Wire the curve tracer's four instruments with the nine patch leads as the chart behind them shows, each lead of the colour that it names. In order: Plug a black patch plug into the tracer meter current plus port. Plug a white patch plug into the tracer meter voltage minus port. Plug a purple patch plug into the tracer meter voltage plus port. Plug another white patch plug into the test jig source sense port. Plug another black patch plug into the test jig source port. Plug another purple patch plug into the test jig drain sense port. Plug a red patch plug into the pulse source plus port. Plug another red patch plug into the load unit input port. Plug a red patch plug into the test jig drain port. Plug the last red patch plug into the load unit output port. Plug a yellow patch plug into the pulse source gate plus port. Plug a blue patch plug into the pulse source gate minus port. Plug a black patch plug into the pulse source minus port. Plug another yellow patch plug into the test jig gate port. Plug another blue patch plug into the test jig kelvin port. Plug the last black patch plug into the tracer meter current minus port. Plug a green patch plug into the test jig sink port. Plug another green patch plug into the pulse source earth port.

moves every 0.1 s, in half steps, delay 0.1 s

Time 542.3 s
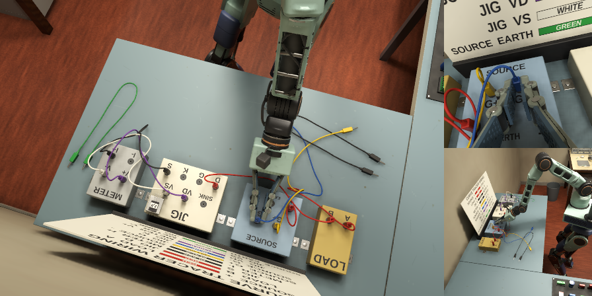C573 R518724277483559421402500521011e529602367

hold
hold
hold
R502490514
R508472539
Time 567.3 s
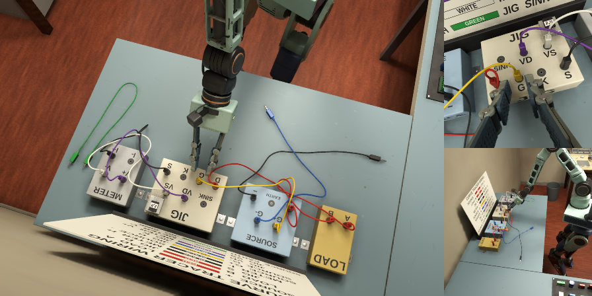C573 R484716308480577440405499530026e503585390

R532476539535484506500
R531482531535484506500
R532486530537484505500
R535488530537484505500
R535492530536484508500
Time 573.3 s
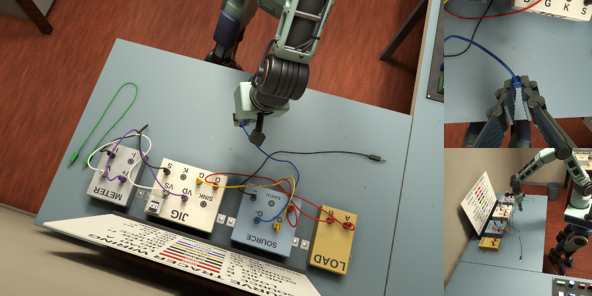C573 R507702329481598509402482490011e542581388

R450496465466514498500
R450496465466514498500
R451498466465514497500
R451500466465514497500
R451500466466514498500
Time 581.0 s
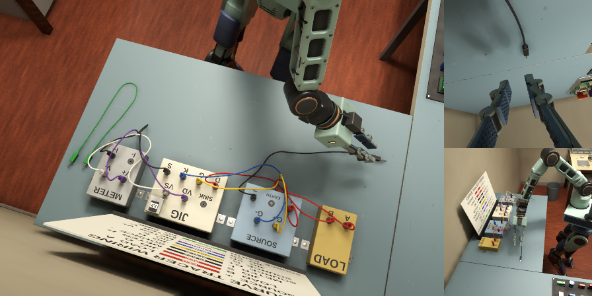C573 R588717315571566477528503596026e535593374

R548530505e521528481
R522516504500500497500e515514492
hold
hold
hold
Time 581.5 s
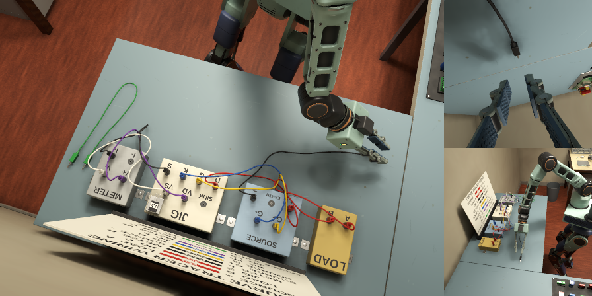C573 R596722316573564477530500595026e538599370

R503524506499500501500
R504548510
R502558511
R501554507499500499500
R501542504
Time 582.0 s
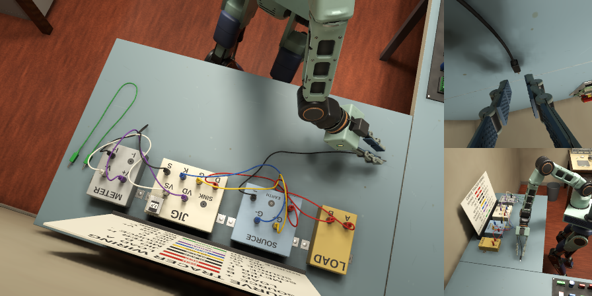C573 R597732317573564476530500595026e539605366

R501532501
R500516500
hold
hold
R500504500500500503474
hold
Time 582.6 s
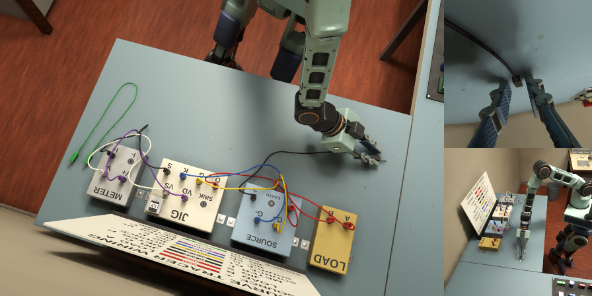C573 R597737318574563476530501595026e538611363

hold
R497502497500500500500
hold
hold
R493488498
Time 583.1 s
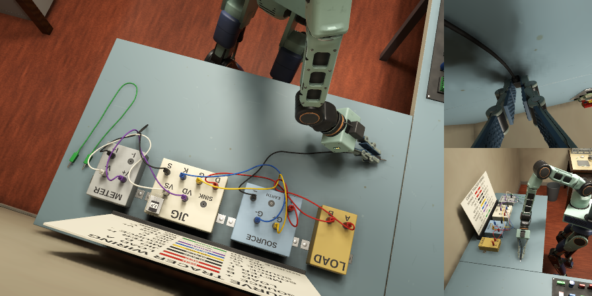C573 R597737318573564477530501595011e538611363

R482464498
R472438498499498501500
R460418501498496504500e492430545
R452412500497492511500
R443418500492486518500
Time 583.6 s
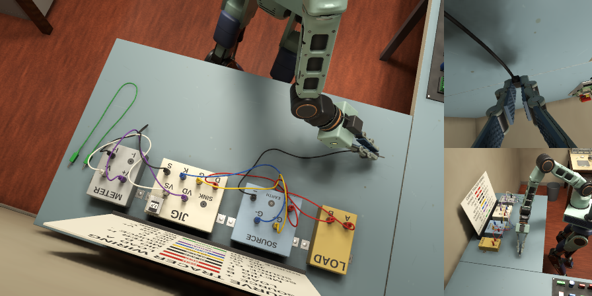C573 R591725318572565476529502596011e536600369

R435426499490484522500
R429438499490482525500
R426450499490480528500
R421460498490480528500
R414468499489480526500
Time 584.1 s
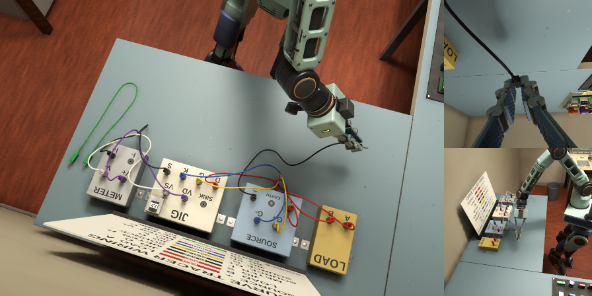C573 R573707318560577480513516598011e535583385

R409478498489480526500
R407488498490480528500
R408494499488480529500
R405498499488480529500
R406498500489480526500
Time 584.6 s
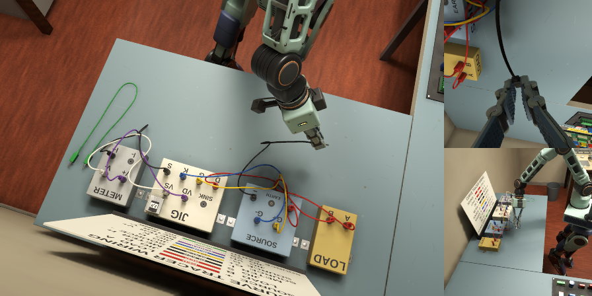C573 R549701317543588480489527596011e533578391

R408500499489480526500
R407500498488482529500e500494508
R408498499488482529500e498496507
R408498499488480529500e493496507
R405498499489482526500e487496506
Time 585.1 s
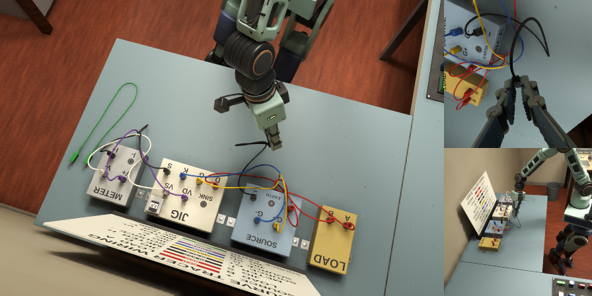C573 R523701317524594476465531588011e531576394

R406500500489482526500
R406500500488482529500
R408498499488480529500
R408498499489480526500
R407498498489482526500
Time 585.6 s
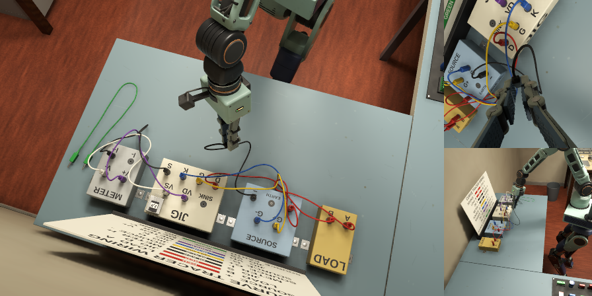C573 R498700317504595468442528576011e526575396

R407498498487482528500
R408498499487482528500
R406498500489482526500
R408498499489482526500
R412500498489482526500
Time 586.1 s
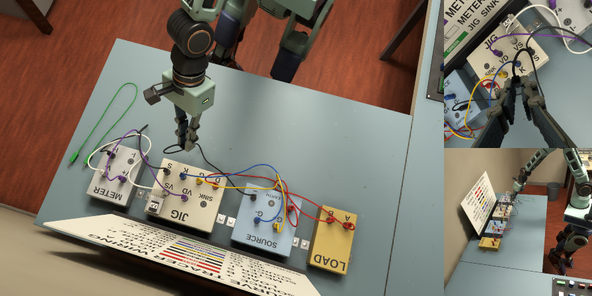C573 R472700317488589457424519562011e515576398

R421504498489482523500
R425506500490484522500
R422510500490486519500
R422514497490486519500
R428526497492488515500
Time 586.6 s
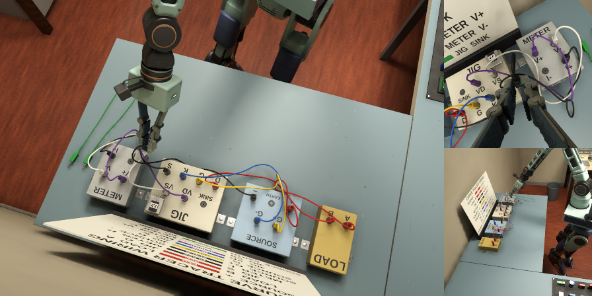C573 R450701316476581447412506548011e493579405

R439542498494492511500e397558535
R462552499e415558525
R483548502497500503500e444548512
R499534501e470530503
Re489512499
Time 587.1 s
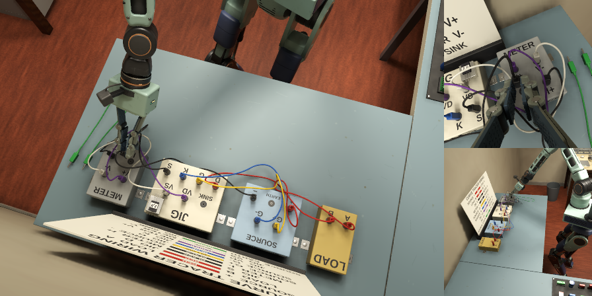C573 R436712316473576441409500542011e470593412

R501504501
hold
hold
R500506500
R497516500
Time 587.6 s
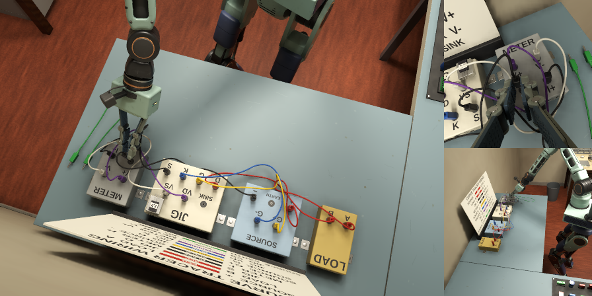C573 R437714316472576441409499542011e468594412

R497524500
R499526501500498497500
R500524500
R500522500
R500516500
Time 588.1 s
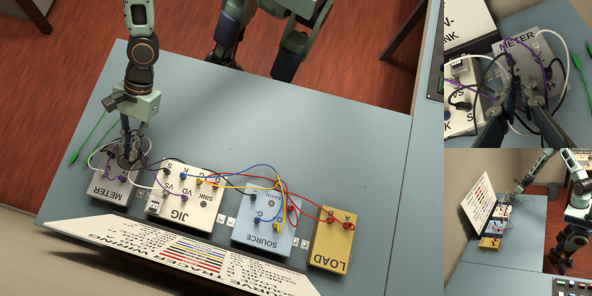C573 R436720316474576441409500541011e464599412

hold
hold
hold
R500510500
R500518500
R500522500
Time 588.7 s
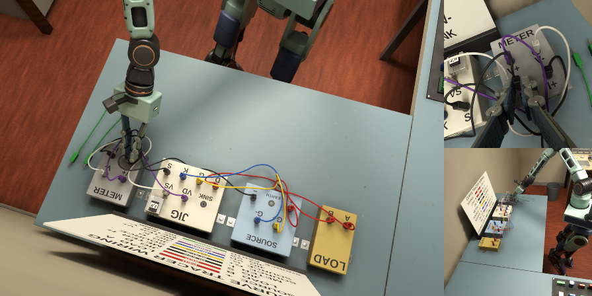C573 R436722316474576441409500541011e463601412

R499526499504500499500
R499532499
R499532499506500497500
R499534499
hold
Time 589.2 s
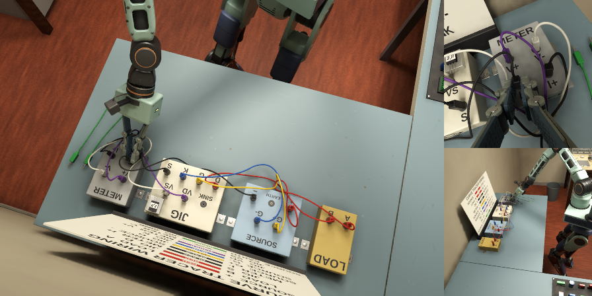C573 R436724316473576441409500541011e461603411

hold
R499520499504502496500
R500508500503502497500
R500500500501500499500
R500494500
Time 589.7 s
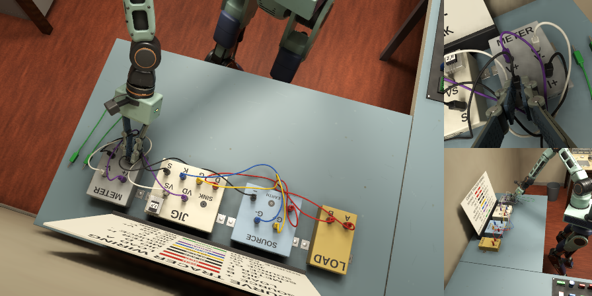C573 R436724316473576441409500541011e462603412

hold
R500496500
hold
hold
hold
R500496500499500501515
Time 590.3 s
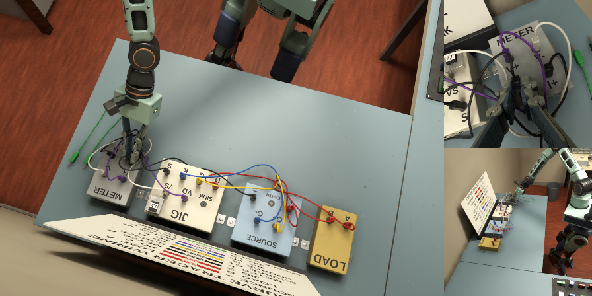C573 R436724316474577442409500541011e463602411

hold
R501500501
hold
R503488503
R504462510
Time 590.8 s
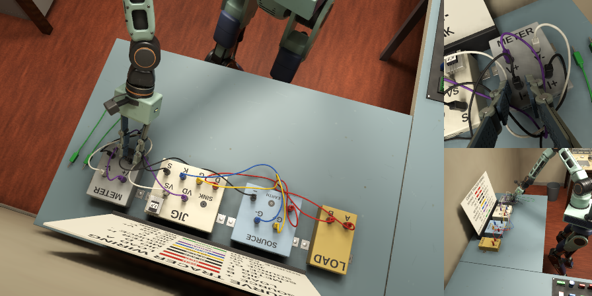C573 R436723316473576441409500541026e462602412

R505436514
R508418517
R509416516
R509422516
R505446512
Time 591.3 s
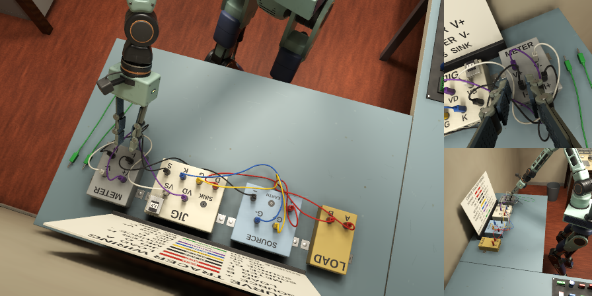C573 R438704320473576441409500541026e474587416

R501474504
hold
hold
hold
R500502494505490509500
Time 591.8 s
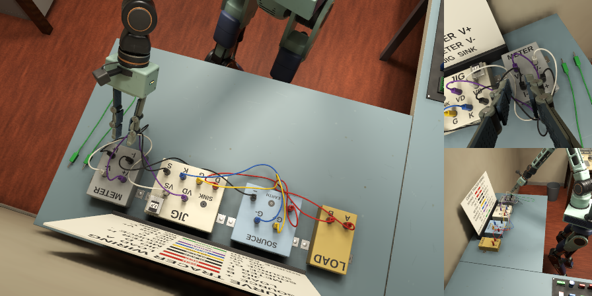C573 R438699321473576441409500541026e480582418

R500502492509478519500
R502502490511474525500
R500502494511474525500
R500502494511474525500
R500500497512474522500
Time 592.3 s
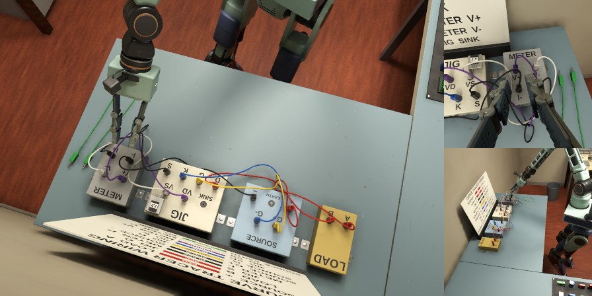C573 R439699319471576442404480521026e483582414

R502500496513474523500
R500500494511474525500
R500502494511474525500
R499502496510474523500
R502500496510474523500
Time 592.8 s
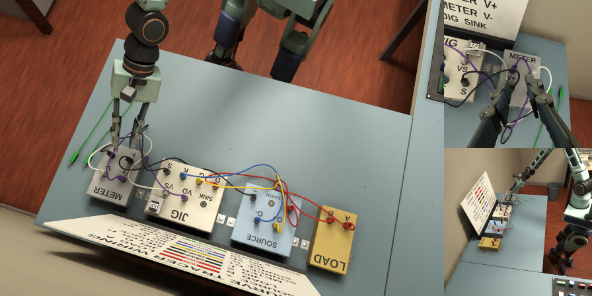C573 R439699318468576443410458494026e486581410

R502502496512476522500
R500500494513474523500
R500500494511474525500
R499500496511474525500
R502502496513474523500
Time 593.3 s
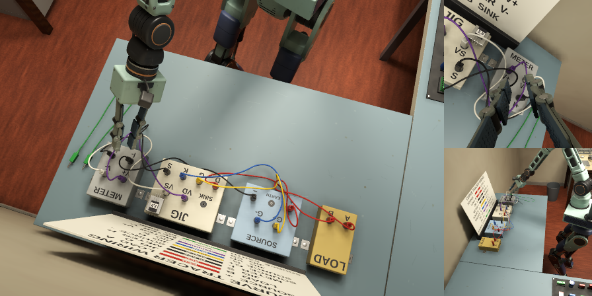C573 R439700317465574443426441468026e489581407

R500502494511474525500e505500493
R500502494510474523500
R500502497512474522500
R502500496513474523500
R500500494511474525500
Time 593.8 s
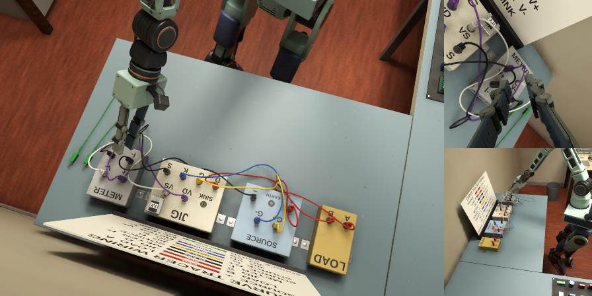C573 R439700315463573442451432445026e491581404

R500500494511474525500
R499502496510474523500
R500500494510474523500
R500500497513474523500
R503500495513474523500
